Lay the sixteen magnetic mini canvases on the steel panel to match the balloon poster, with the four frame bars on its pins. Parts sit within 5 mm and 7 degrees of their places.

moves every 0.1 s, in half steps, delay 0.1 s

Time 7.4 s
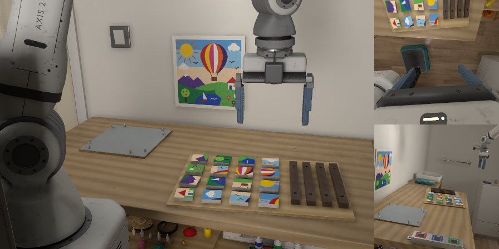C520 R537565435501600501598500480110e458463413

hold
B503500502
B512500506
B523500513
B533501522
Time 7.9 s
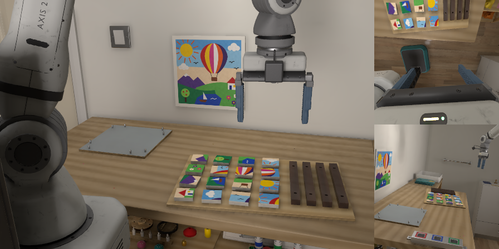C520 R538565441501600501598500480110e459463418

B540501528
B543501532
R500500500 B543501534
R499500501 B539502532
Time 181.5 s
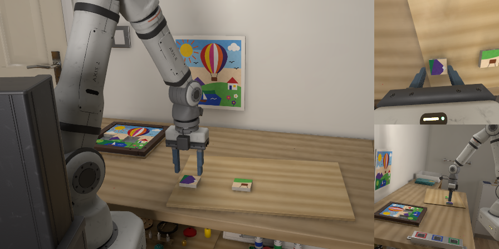C520 R496628508500600501595500469055e459495465

hold
hold
R501514501
R501528501
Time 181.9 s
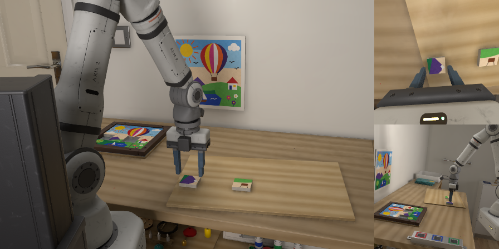C520 R496628507500600501595500469055e459495465

R500526500
R500516500
hold
hold
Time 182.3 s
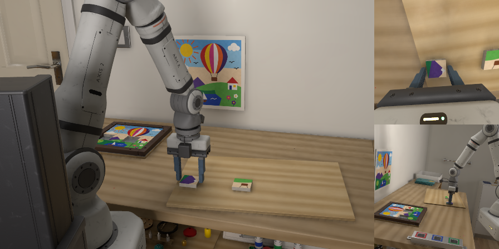C520 R496633507500600501595500469055e462497469

hold
hold
R500500500501500501485
hold
hold
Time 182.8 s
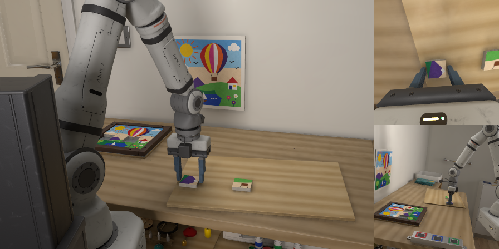C520 R496633508500600501595500469052e462497469

hold
R500492500
R500476500
R494468505500498500500
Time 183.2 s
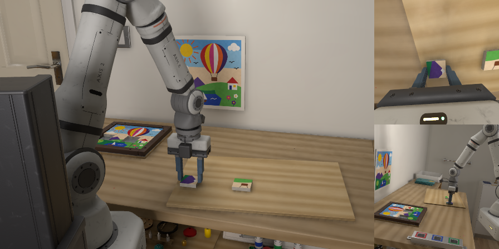C520 R496632507500600501595501469046e461496467

R485472516500492500490
R472480534499484499500
R457484551500474500500
R443486568500466500500
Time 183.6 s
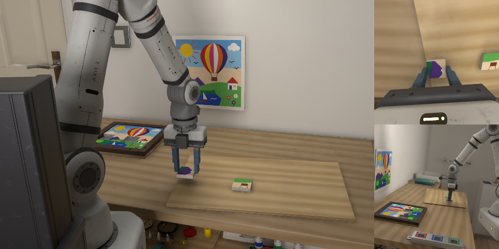C520 R493626511500600501597500475046e457495466

R433488581500460500500
R424490589501456501500
R422492590501456501500
R424496592501456501500
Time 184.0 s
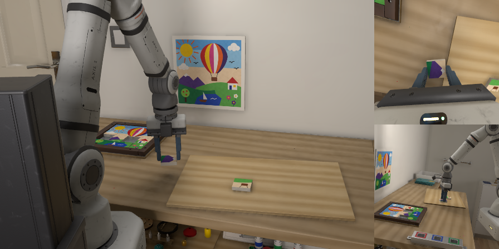C520 R476623530500600501600500508046e450496475

R424498592501454501500
R424498592501454501500
R422498593500456500500
R422500593500456500500
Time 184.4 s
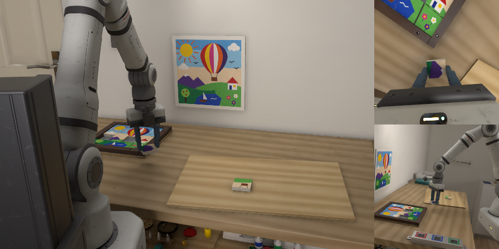C520 R461623547500600501593500537046e446499483

R424504592501454501500
R422504590501454501500
R422504590501456501500
R424506592501456501500
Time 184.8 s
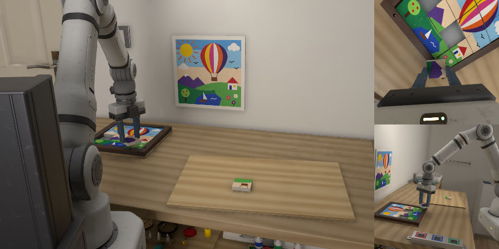C520 R442623570500600500572500570046e437508498

R424508592501456501500
R428510585500458500500
R437510574500464500500
R452508557501472501500
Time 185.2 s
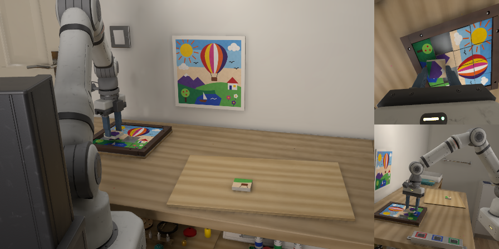C520 R427625586500600500549500587046e432517508

R467506541501480501500
R481504523501488501500
hold
hold
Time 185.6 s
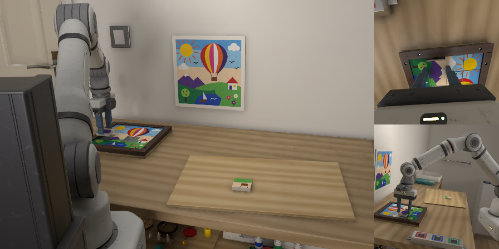C520 R419626596499600500534500594046e428524515

hold
R500500500
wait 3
R501506499
R501512499
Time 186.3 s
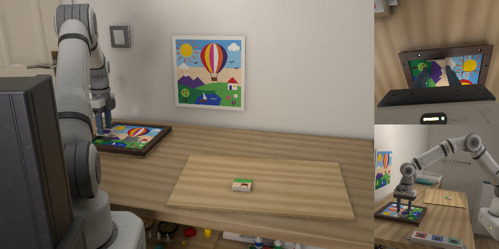C520 R419627596499600501534500594046e428524515

R500512500
R499510501
R497510500
R499512501
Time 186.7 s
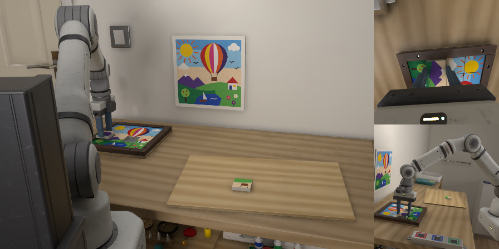C520 R419629596499600500534500594046e428525516

R500510500
R500508500
hold
hold
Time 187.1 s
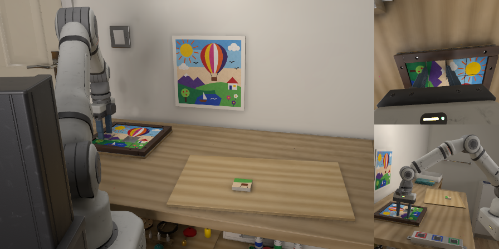C520 R419631596499600501534500594046e428526516

hold
R501498499500500500510
R501500499500500500509
hold
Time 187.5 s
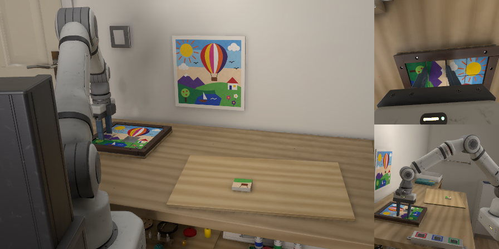C520 R419631596499600501534500594054e428526516

hold
R500490500
R500476500
R506472495
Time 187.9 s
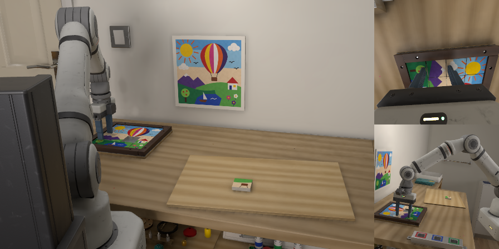C520 R419630596499600500534500594055e428526516

R516482485
R534490469
R553492454
R569490439500498500500
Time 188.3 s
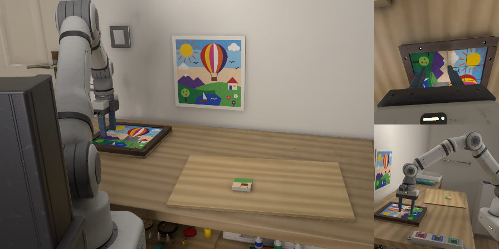C520 R426626590499600501534500594055e431519511

R582492427
R590492420499498499500
R593492418
R593494418500498500500
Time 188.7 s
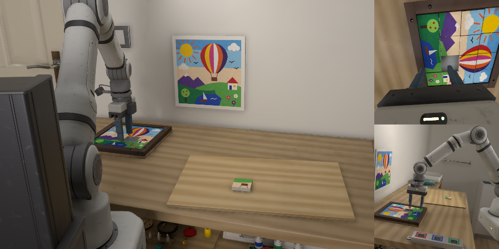C520 R445625574499600501533500594055e440510500

R594496419500498500500
R593496420499498499500
R591496419499498499500
R593498418
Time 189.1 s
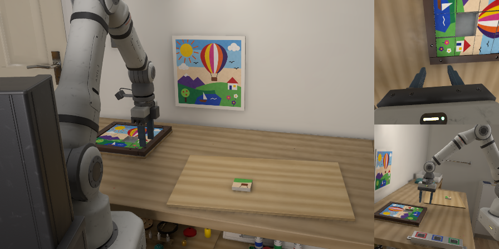C520 R463624558499600501532499595055e447504492

R594498419499498499500
R593500420
R593500420500498500500
R593502420500498500500
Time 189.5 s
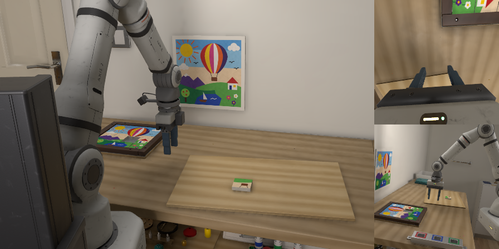C520 R484624541499600501530499595055e455500482

R593502420
R593504420499498499500
R594504419
R594506419499498499500
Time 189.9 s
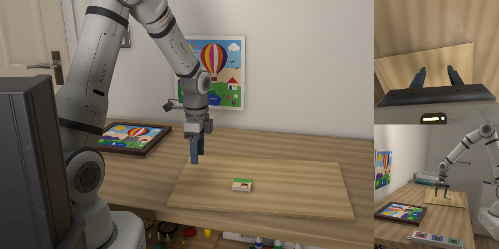C520 R507625521499600501529499596055e465499472

R594508419
R588508425499498499500
R576508435
R560506450
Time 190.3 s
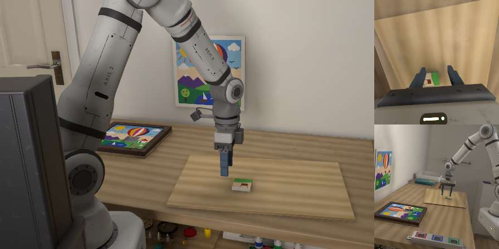C520 R524626506500600501528499596055e473500468

R543506466
R525506480
hold
R501500499
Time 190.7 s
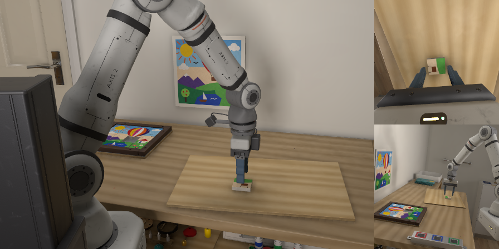C520 R532628500500600501528499596055e478502465

hold
hold
R500514500
R500528500500498500500
R501526501
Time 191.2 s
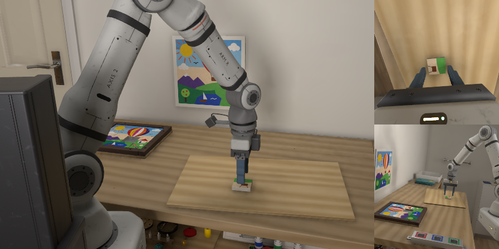C520 R532630500500600501528499596055e480503466

R500514500
R500504500
R500502500
hold
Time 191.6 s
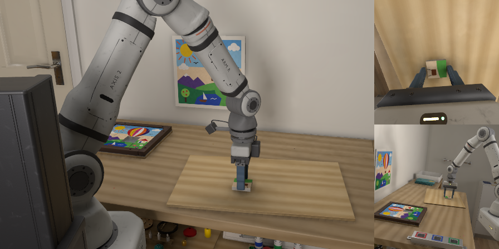C520 R532633500500600501527499596055e481504467

hold
R500498500500500500485
hold
hold
R500500500
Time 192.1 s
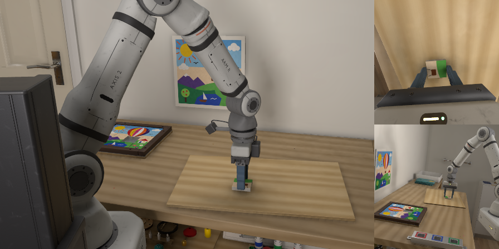C520 R532633500500600501527499596048e481504467

R500498500
R500484500
R499470501500502500500
R488468511500512500490
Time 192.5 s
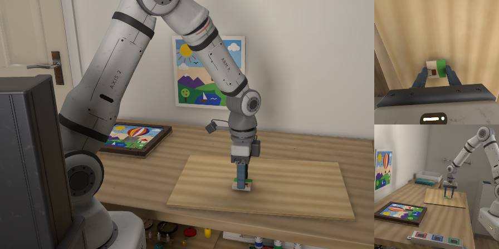C520 R532630500500600501527499596046e479502466

R476476524500526500500
R458484543500544500500
R442486558500560500500
R426488573500576500500
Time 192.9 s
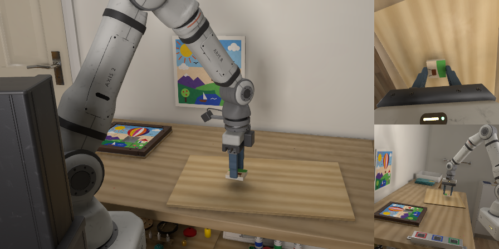C520 R525626507500600501550499586046e473500468

R414490584501588501500
R410492588501594501500
R411494590501596501500
R411496590501596501500
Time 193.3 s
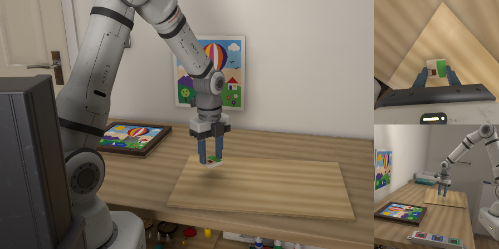C520 R506623525500600501593499538046e464499475

R410498591500596500500
R410498591500596500500
R411500592501594501500
R413502591501594501500
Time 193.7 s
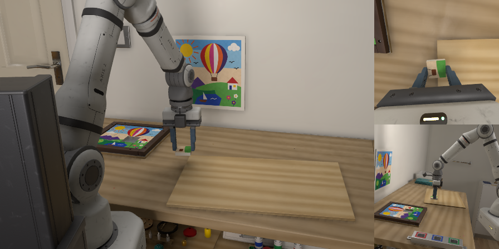C520 R487623544501600500595499467046e456502484

R411504590501596501500
R410504591501596501500
R411504592503596500500
R411508592503596500500
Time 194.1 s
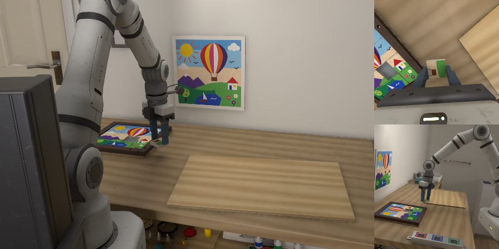C520 R467623564500600500550500414046e448507495

R413510588501592501500
R423508579501582501500
R435508568501570501500
R453508549501552501500
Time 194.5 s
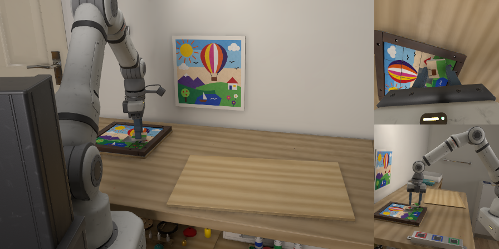C520 R449625582500600500488500401046e441515506

R469508531500536500500
R485504516500518500500
hold
hold
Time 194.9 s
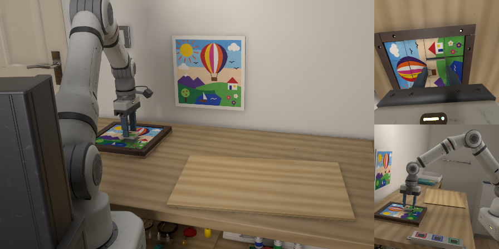C520 R443627588500600500466500406046e439518509

hold
hold
R501508499
R501518499
R501522499
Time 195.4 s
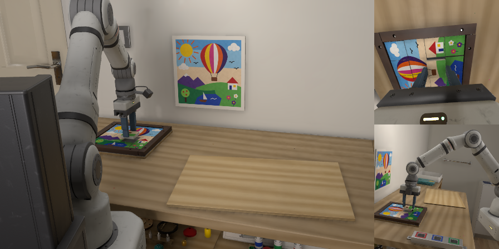C520 R443627588499600500467500406046e439518510

R501518499
R500510500
R500504500
R500502500
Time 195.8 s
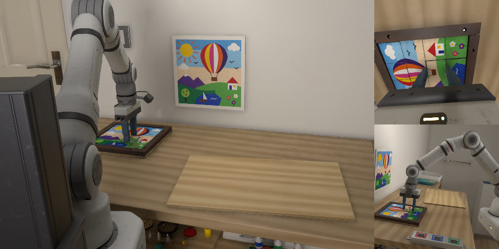C520 R443631588499600500467500406046e439520511

hold
hold
hold
R500498500501502499512
hold
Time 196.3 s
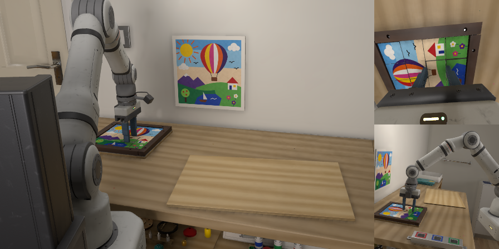C520 R443631588500600501466500406046e439520511

R500500500500500500500
R500500500
hold
hold
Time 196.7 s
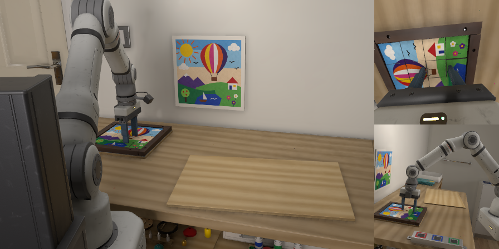C520 R443631588500600501466501406058e439520511

R500490500
R500476500
R497434494
R492374483
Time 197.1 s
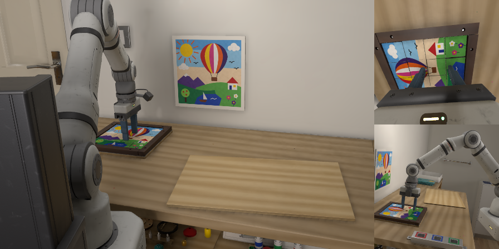C520 R443628588500600501466501406058e439519510

R482356465
R474388448
R468434432
R461468416
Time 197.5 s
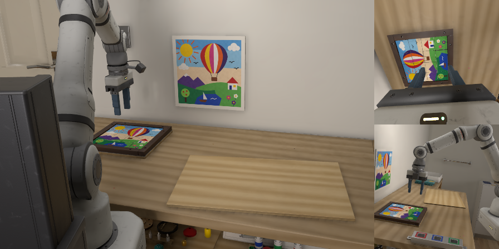C520 R439602579500600501466501406058e437506496

R456488407
R456498407
R454502409
R455504406497500500500
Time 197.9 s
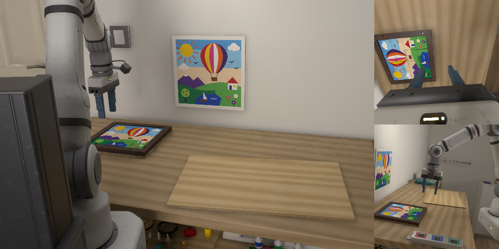C520 R428600557500600501466501406058e433495475

R458508413
R465510426
R471510442
R479510459
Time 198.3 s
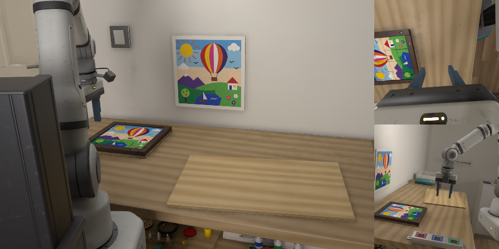C520 R421601541500600500466500406058e432492466

R488508475
hold
hold
hold
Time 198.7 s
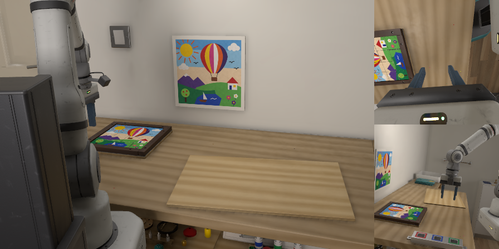C520 R419603537500600500466500406058e431491462

hold
hold
hold
hold
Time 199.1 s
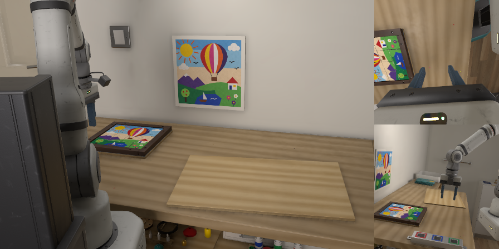C520 R419603537500600500466500406058e431491462

hold
hold
hold
hold
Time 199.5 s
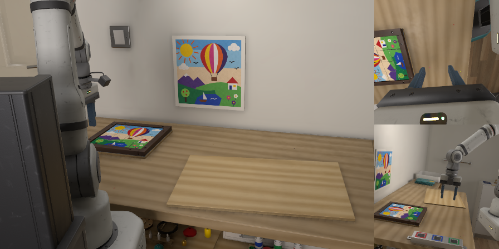C520 R419603537500600500466500406058e431491462

done
